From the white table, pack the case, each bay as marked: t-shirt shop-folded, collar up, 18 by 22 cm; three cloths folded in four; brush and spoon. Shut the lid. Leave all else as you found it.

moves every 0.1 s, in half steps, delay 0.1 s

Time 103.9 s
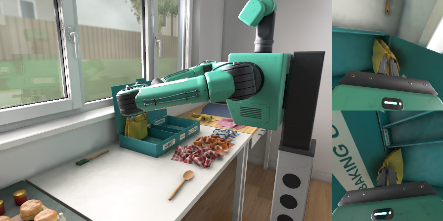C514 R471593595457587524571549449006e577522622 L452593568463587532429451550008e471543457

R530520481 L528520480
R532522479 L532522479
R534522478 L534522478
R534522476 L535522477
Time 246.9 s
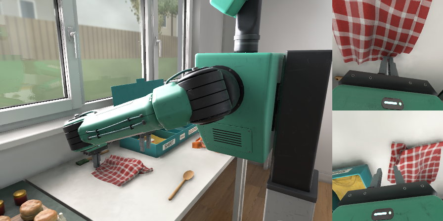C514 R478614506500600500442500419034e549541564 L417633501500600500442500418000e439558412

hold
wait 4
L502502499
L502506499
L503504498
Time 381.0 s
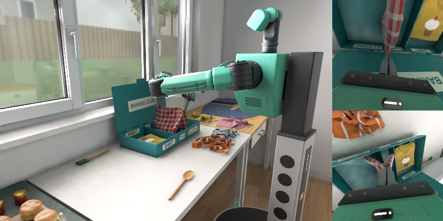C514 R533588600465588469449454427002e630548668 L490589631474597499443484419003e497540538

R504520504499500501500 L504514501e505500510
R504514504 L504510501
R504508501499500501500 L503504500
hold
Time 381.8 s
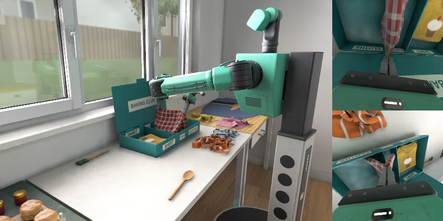C514 R534592600464588468449453428002e632551668 L491592631473596498443483420003e497540539

R503496500
hold
R503498500
R503498500
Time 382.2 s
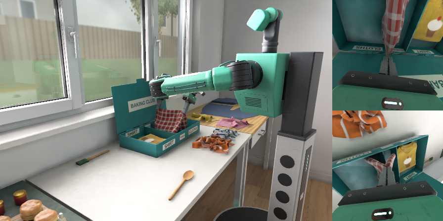C514 R534591601464588468449453428002e632551668 L491592631473596498443483420003e497540539

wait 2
L501496499
R500490497501500499500 L500488497
R498482496504500496500 L498482496501500499500
R497478494505500494500 L498478493
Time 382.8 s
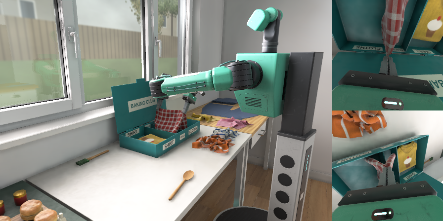C514 R534590600465588469449454427002e631549668 L491590631474596498443483420003e497540539

R495478493505500494500 L497476492503500500500
R497480492507500495500 L495476493504500498500
R497478492507500495500 L495478493
R494478489507500495500 L495478490504500498500
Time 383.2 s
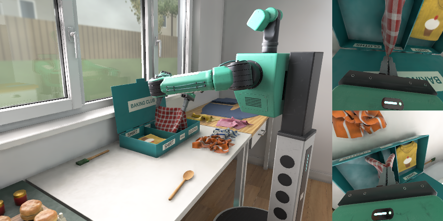C514 R533587599469591472447459426002e627546666 L489587630475597500443485419003e496539537

R492478488507500493500 L494476489
R492478488507500493500 L491476486503500497500
R492480485510500493500 L492478485503502497500
R491480483510500493500 L491480481506502497500
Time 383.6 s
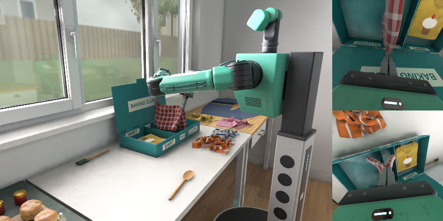C514 R530582597474594478445467423002e619540662 L487581627477597503442489419003e494537532

R486480479510500493500 L488482478506500497500
R485480475511500491500 L483482474506500497500
R483482471512500490500 L482480470507500495500
R480482468512498490500 L479482467507500495500
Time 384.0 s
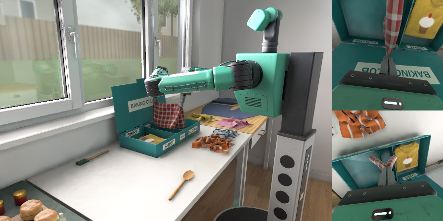C514 R527578592480597486443477421002e610534655 L484578622479598507442494419003e491536524

R477484465512498490500 L477486465505500494500
R477492465514500491500 L477494463504500496500e491496459
R479500464515500490500 L477504463504500498500
R480514465515500490500e454484438 L479516467
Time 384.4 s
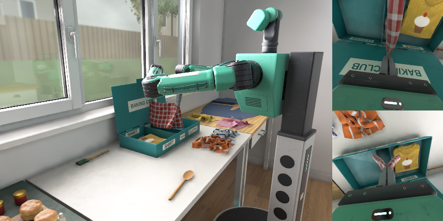C514 R521576584489599495442490419002e599528644 L478576614482598512442499419003e489536514

R483526471514500491500e464490448 L485530475
R495538490504500498500 L500540494496500502500
R507544510496500504500 L513546515494500503500
R521540525490500507500 L522538529495500506500
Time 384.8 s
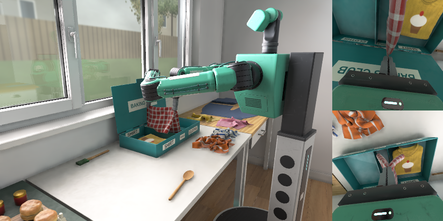C514 R518583580493600502442497419002e596530639 L475584610482598511442498419003e490540514

R527538530489500506500 L527536530495500506500
R528532531489500506500 L528530531495500506500e512508546
R527528533490500507500 L528526534494500503500e513504550
R528526534492500506500 L527524536494500503500
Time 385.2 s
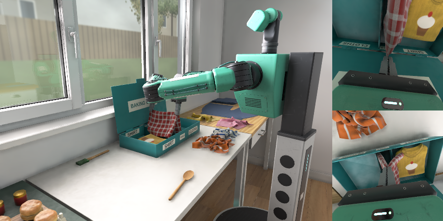C514 R523591586488599494442488419002e604537649 L481592618479597506442492419003e492542522

R530526536492500506500 L530526536496500504500
R528526534492500506500 L528524534496500504500
R528526534493500505500 L525524532
R525524532 L525524529499500501500
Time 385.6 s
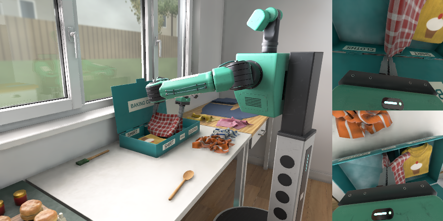C514 R529598594483598488443481420002e614543657 L486598625476597503442488419003e495545532

R524524527497500503500 L524524527499500501500
R522524526496500504500 L522524526497500503500
R522524526494500503500 L522522526
R521522525 L522520526
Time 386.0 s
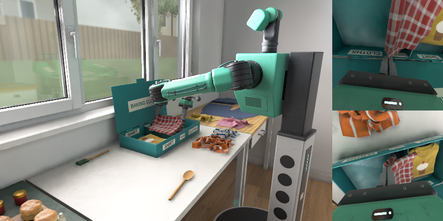C514 R533603601481597485444477421002e622547662 L490604632475597501442486420003e499547539

R519520523 L518518522499500501500
R518516522 L518516519
R518516519 L516516518499500501500
R516516518e519502512 L515514516
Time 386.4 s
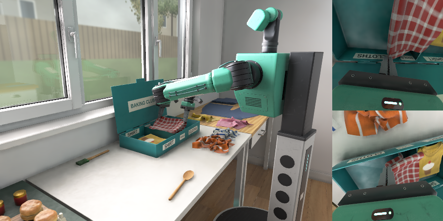C514 R537608606481597484444476421002e627549665 L494608637475597500442485420003e502550544

R516516518 L515514516499500501500e515502528
R515512516 L515512514
R513512515 L512510514
R512512514 L512510514499500501500
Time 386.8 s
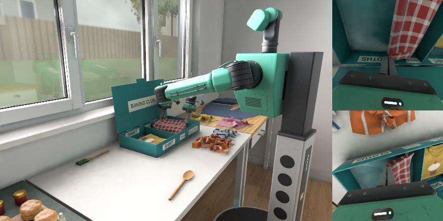C514 R540611610481597484444476421002e630550667 L497611640474597499443484420003e505550548

R512512511 L512510511
R512510511 L512510511
R510508510 L509508508
R506504505 L506502505
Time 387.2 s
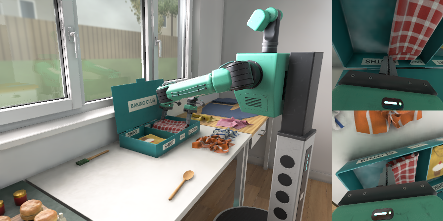C514 R542614613481597484444476421002e633551668 L499614643473596498443483420003e507551552

hold
L501498499
hold
hold
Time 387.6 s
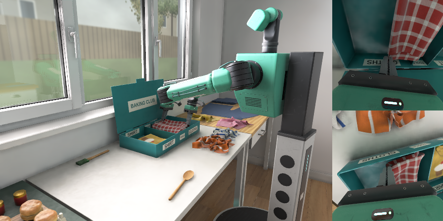C514 R542615613481597484444476421002e633551668 L499615644473596498443483420003e507552552

hold
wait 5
R506500503 L506498503
R509502508 L509500508
R510502512 L512502511
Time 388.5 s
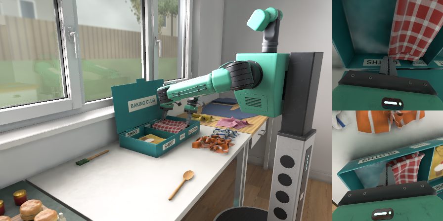C514 R543615614481597484444476421002e634551669 L499615644473596498443483420003e508552553

R510502512500500503500 L510502512
R512504514 L510504512
R513506515 L513504515
R516508518 L516506518
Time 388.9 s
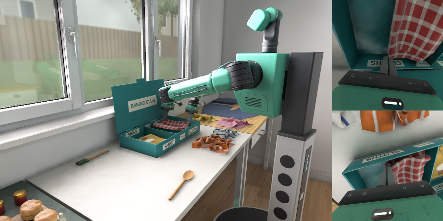C514 R545616617480597484444475421002e638552670 L502616647473596498443483420003e510552556

R518508519 L516508521
R518510522 L518510522
R519512523 L518512522
R519514523 L521514522
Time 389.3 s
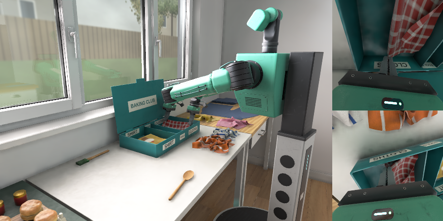C514 R548618622480597484444475421002e643553672 L505618652473596498443483420003e515554561

R518516522 L521516522
R515518519e514502505 L516516518
R513518515 L513518515
R510516512501500499500 L510518512
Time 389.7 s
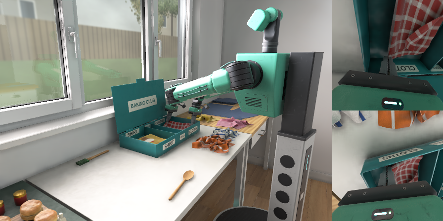C514 R552622626480597484444475421002e647554674 L509622657473596498443483420003e520555566

R510516510 L510516510
R507514507501500499500 L506514505
R506514505 L504512504
R503512503500500497500 L504510504
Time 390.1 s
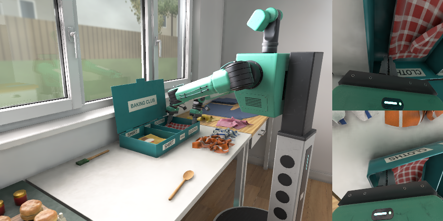C514 R553626629481597485444476421002e648555674 L510626659473596498443483420003e523557568

R503510503 L504508501e512498514
L503504500
hold
hold
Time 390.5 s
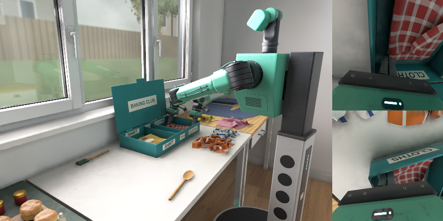C514 R554628629482597484443477421002e648556673 L511628660473596498443483420003e524557569

R501498499
hold
R501500499500500500510 L500498497500500500507
R501500499500500500508
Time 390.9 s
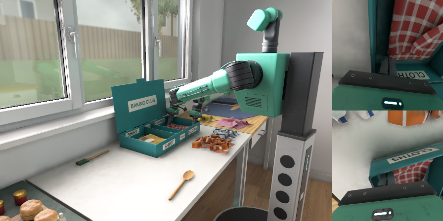C514 R554628630482597484443477421012e648556673 L511628660473596498443483420009e524557569

R501502496501500499509 L503500497500500500510
R501502496 L503502497
L500500497
hold
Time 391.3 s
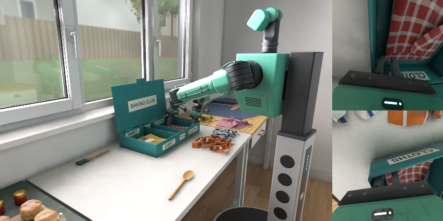C514 R554629629483597485443478421020e648556673 L511629660473596498443483420019e525557569

hold
R503492500501500499500 L503494500
R504482504506500497500 L504488501503500500503
R506470505508500494500 L506484500504500498500
R504464501511500491500 L507478501506500497500
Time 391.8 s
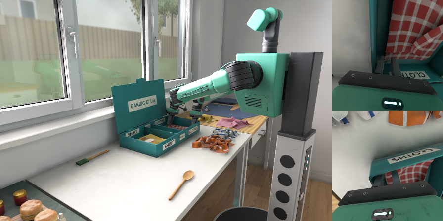C514 R555626630484598487443481420021e647553674 L511628660473596499443484420022e524556569

R504456498511500488500 L507474501505500494500
R504446496511498485503e463458499 L507470498507500493496
R503438494512500484500 L507466493508500491500
R503436494512500484505 L508466488507500490496
